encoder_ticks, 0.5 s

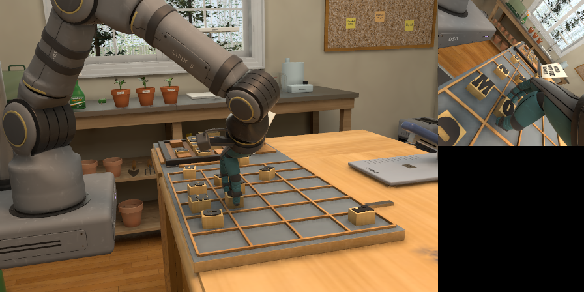R joints 42 28 9 100 28 75 -134, 396 -130 40, 0 0 -100, 4 100 0, 40, tips 12 13 105, 18 66 105, 4 66 105. Torso joints 533. Base. Camera 224 -803 297, 21 95 -23, 97 -23 -4
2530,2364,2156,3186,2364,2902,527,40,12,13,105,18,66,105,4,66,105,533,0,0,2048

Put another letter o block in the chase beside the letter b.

2530,2364,2156,3186,2364,2902,527,16,13,26,103,18,56,104,4,58,105,533,0,0,2048
